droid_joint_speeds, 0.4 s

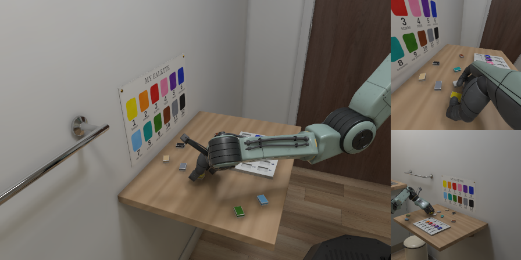R joints -28 31 66 -48 -100 136, 699 118 824, 51 -13 -85, -25 -97 0, 20, tips 22 29 128, 23 84 130, 8 53 90, -14 48 80. Torso joints 620. Base. Camera 531 823 1375, 21 -85 -48, -98 -22 -3

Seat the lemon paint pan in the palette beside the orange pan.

[0.00, 0.01, -0.05, 0.01, 0.01, 0.05, 0.87, 0.000, 0.011, 0.001, 0.000, -0.010, 0.000, 0.000, 0.000, 0.000, 0.000, 0.000, 0.000, 0.000, 0.000, 0.000, 0.000]
